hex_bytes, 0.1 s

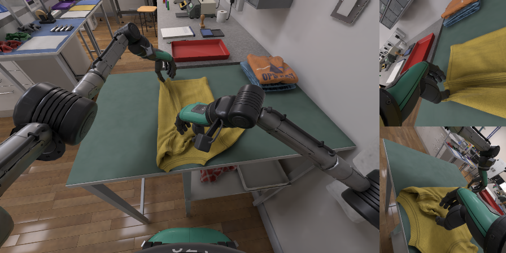R -3 374 274, -9 99 8, -76 -12 64, 29, tips 15 24 124, 21 69 125, 4 69 125, -12 69 122, -27 72 110. L -98 379 585, 4 100 3, -77 5 -64, 30, tips 15 -25 124, 21 -69 125, 4 -69 125, -12 -70 122, -27 -72 110. Base. Head 0 45. Camera 1315, 0 77 63, 100 0 0

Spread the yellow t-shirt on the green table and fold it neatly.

7F380A7BA800800800AEC80080080080080080080080080080080080080080080080B7ED7CC800800800AF8800800800800800800800800800800800800800800800800800800800800
